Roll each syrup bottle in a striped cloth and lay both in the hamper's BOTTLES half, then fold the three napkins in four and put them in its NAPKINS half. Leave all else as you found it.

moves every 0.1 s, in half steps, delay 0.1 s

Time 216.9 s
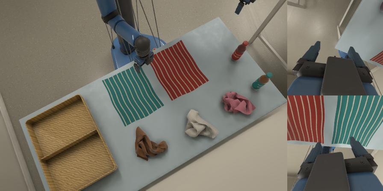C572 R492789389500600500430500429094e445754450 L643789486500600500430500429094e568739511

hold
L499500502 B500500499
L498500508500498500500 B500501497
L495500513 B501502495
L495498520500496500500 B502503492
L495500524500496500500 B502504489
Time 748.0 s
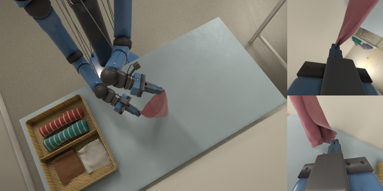C572 R484781315583530454463468413002e389784404 L513729330592534480503544590001e464756406

R453476503486500524500 L495522527483506521500
R453476503485500526500 L494524526483506521500
R455476504485498526500 L495524524486508520500
R456476507485498526500 L494524526486506520500
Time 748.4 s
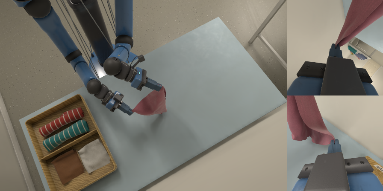C572 R475776316578539450470454417002e387785405 L512734335586543472501554584001e465761411

R455474509484498528500 L490526529483506521500
R455474509484498528500 L487526527482506522500
R454474511484498528500 L486526529483508521500
R455474513484498528500 L485526530483508521500
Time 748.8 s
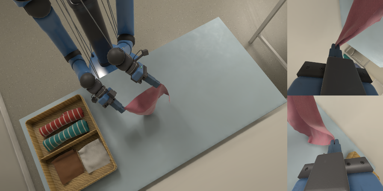C572 R464770318568549446484437424002e386785406 L509741342575553460495565576001e467768419

R455474513484498528500 L485528530485506521500
R457474514484498528500 L486526529485506521500
R459476515485498526500 L486524529483506521500
R461476516485498526500 L484524528483506521500
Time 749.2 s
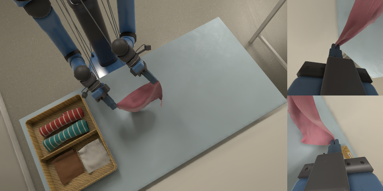C572 R455765321560554441498428431002e386785406 L506746347565558450489572569001e468773426

R460474518486498524500 L481524529485508521500
R461474520486498524500 L480524530485508521500
R461476520485500526500 L480524530483506521500
R463476520486500524500 L479522528484506519500
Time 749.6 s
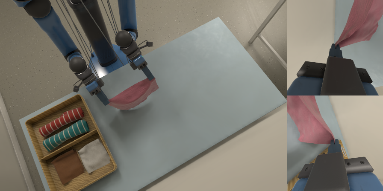C572 R445759325549558434515421441002e386785407 L501752355551560438479578559001e470780439

R467478517488498523500 L480520526486506520500
R473482513490498520500 L485516521487506518500
R479486510490500515500 L490510515489506512500
R489492504496500509500 L494506508495504506500
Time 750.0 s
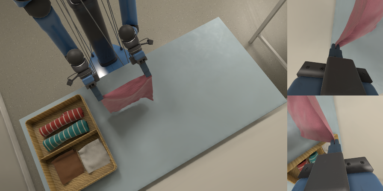C572 R440755328541559430526419447002e386785407 L498755359541559431472580552001e471783448

R497498501498500504500
hold
hold
hold
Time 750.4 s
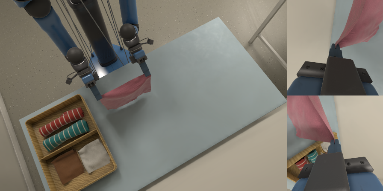C572 R439755329540559429528419449002e386785407 L498756359540559430471581552001e471784450

hold
hold
hold
hold
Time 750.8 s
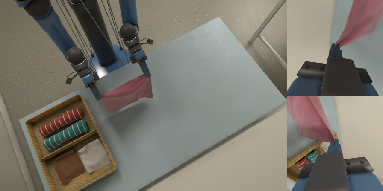C572 R439755329540559429528419449002e386785407 L498756360540559430471581552001e471784450

hold
hold
hold
hold
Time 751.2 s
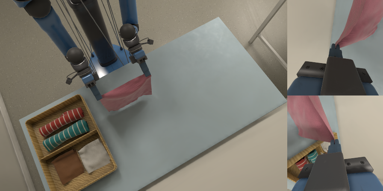C572 R439755329540559429528419449002e386785407 L498756360540559430471581552001e471784450

hold
hold
hold
hold
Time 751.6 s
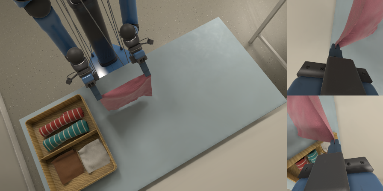C572 R439755329540559429528419449002e386785407 L498756360540559430471581552001e471784450

hold
hold
hold
hold
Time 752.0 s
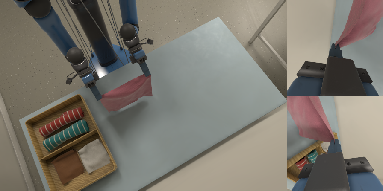C572 R439755329540559429528419449002e386785407 L498756360540559430471581552001e471784450

hold
hold
hold
hold
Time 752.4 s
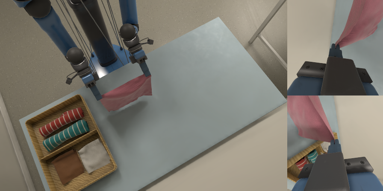C572 R439755329540559429528419449002e386785407 L498756360540559430471581552001e471784450

hold
hold
R502500501 L502500501
R504500500 L504500500
R506502501 L508500502
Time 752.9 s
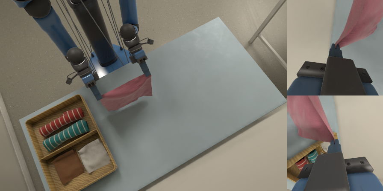C572 R439755329540559429528419449002e386785407 L498756360540559430471581552001e471784450

R506502501 L509500500
R507502499 L509502500
R508502497 L512502499
R508504497 L513502497
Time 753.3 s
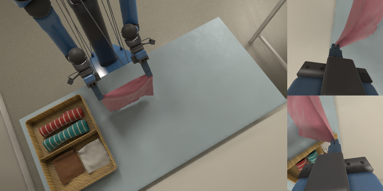C572 R441756329540559429528419449002e387785407 L500756360540559430471581552001e472784451

R508508493 L514506494
R514524476502500501500 L522522478501500503500
R523538458504500502500 L529538461
R526542453 L529542456502500501500
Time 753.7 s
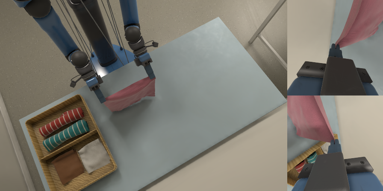C572 R444759325539559430529420448002e387785407 L504760356539560430470580552001e473783450

R524542456502498501500 L525542459502500501500
R522542462502498501500 L522542462502500501500
R521542463502500501500 L519542462502500501500
R521542463 L522542462502500501500
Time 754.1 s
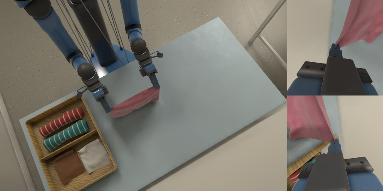C572 R449769315539561431530421447002e388784405 L510769347539562431470579554001e474783449

R522540460501500503500 L522542460502500501500
R523542458503500504500 L523542458502500501500
R523542458504500502500 L523542458504500502500
R523540458 L522540460
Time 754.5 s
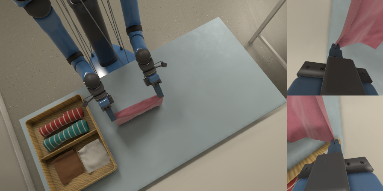C572 R454779306538563432531422445002e390783401 L515779338538563432469578555001e476782445

R522540460502500501500 L522538460502500501500
R524540456504500502500 L524542456502500501500
R526542453 L526542453503500504500
R527544451502500501500 L529544452
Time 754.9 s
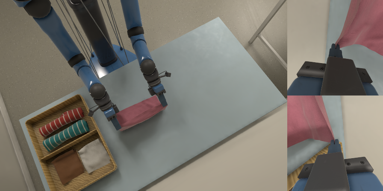C572 R460788296537565434532424443002e394781396 L520788328537565434468576557001e479779440

R527542451504500502500 L529542452502500501500
R522534460 L522534460502500501500
R517524471502500501500 L515524470502500501500
R507512486 L507512486
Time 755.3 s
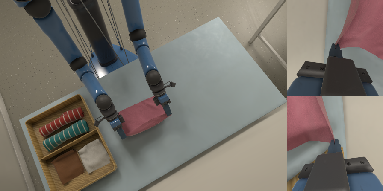C572 R466797286537567435532425442002e399777388 L526798317536567435467574558001e482775431

hold
L499496502
hold
hold
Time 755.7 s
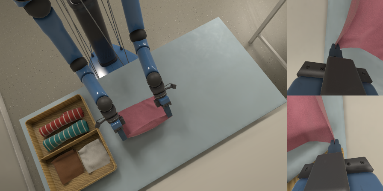C572 R466797285537567435532425442002e399777387 L527798317536567435467575558001e483774430

hold
L501500498
hold
hold
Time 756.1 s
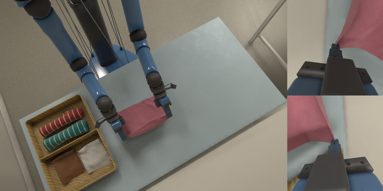C572 R466798285537567435532425442002e399777387 L527798317536567435467574558001e483774430

hold
R494502513 L494502513
R488506528 L487506525
R481510542 L481508538
R475512550 L478508545
